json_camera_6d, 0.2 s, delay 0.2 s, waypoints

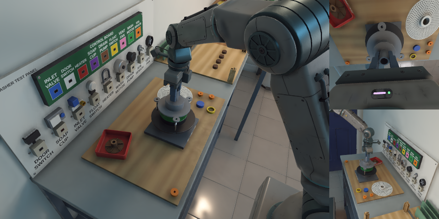R 38 -51 786, -4 72 69, 44 -61 66, 25. Base. Camera 1527, 4 -72 -69
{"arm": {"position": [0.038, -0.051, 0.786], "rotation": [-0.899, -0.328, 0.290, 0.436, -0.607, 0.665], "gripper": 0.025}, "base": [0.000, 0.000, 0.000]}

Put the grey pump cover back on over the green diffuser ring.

{"arm": {"position": [0.037, -0.047, 0.793], "rotation": [-0.901, -0.325, 0.287, 0.431, -0.612, 0.663], "gripper": 0.001}, "base": [0.000, 0.000, 0.000]}
